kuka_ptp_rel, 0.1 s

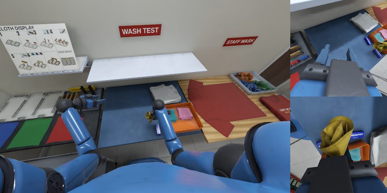R joints -13 4 108 -2 -106 -73, 462 -132 919, 11 0 -99, 99 -8 11, 22. L joints 26 12 115 45 -97 -46, 565 278 1095, 61 -48 -62, -62 -79 0, 58. Torso joints 752. Base. Head -6 52. Camera 105 -8 1671, 61 -7 -79, -11 -99 0

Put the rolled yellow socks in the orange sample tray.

R: PTP_REL {A1 2.12, A2 -0.74, A3 1.09, A4 0.15, A5 -0.14, A6 -2.81}
R: GRIP(18.5)
